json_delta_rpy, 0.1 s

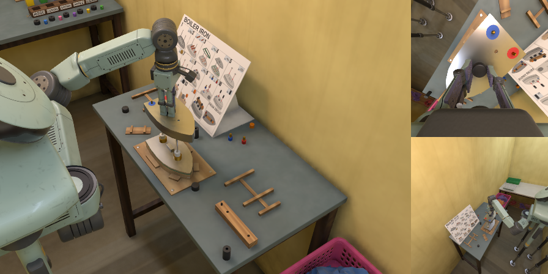R 608 196 218, 1 0 -100, 77 63 1, 30. Base. Camera 122 -726 1023, 41 62 -67, 83 -55 0

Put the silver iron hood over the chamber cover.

{"arm": {"position": {"x": -0.6, "y": 0.9, "z": -1.2}, "grip": 0.17}}
